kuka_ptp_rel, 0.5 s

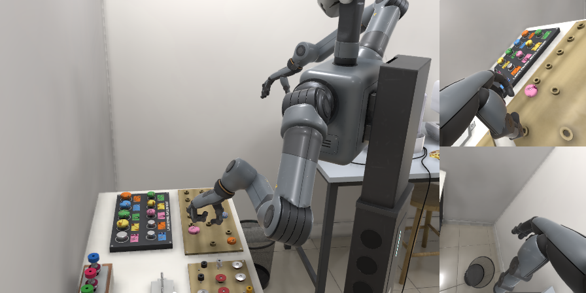R joints 18 140 -52 123 -34 14 156, 443 -413 307, 0 0 -100, 100 0 0, 96, tips 17 -13 122, 29 106 123, 6 107 125, -18 107 121. L joints -20 51 -42 133 -18 -74 83, 359 227 62, 1 0 -100, -92 -38 -1, 20, tips 17 -21 107, 26 -71 109, 6 -44 75, -13 -40 67. Torso joints 689. Base. Camera -337 1243 818, 50 -78 -37, -84 -54 2

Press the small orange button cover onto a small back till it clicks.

R: PTP_REL {A1 -0.23, A2 -0.01, A3 0.26, A4 -0.08, A5 -0.01, A6 0.02, A7 0.12}
L: PTP_REL {A1 -8.53, A2 -1.39, A3 -7.89, A4 0.44, A5 -14.79, A6 1.05, A7 6.08}
